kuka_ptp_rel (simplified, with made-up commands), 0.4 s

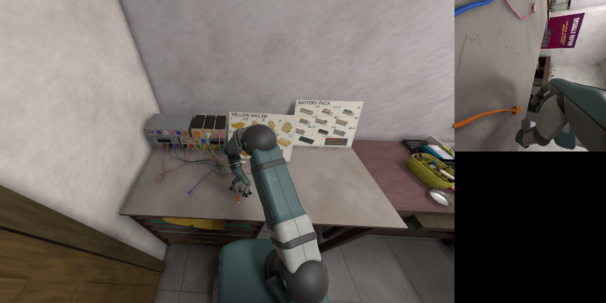R joints -19 54 91 92 123, 382 134 33, -64 31 -70, -48 -88 5, 22, tips 17 21 106, 17 73 107, 6 44 74. Torso joints 625. Base. Camera 20 176 757, 68 3 -74, 4 -100 0

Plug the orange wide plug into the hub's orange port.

PTP_REL {A1 -1.38, A2 3.00, A3 -0.36, A4 -2.59, A5 -0.04}
GRIP(21.1)
SET_thumb({thumb_x -0.1, thumb_y 2.4, thumb_z 0.1})
SET_index({index_x 0.6, index_y -2.4, index_z 0.3})
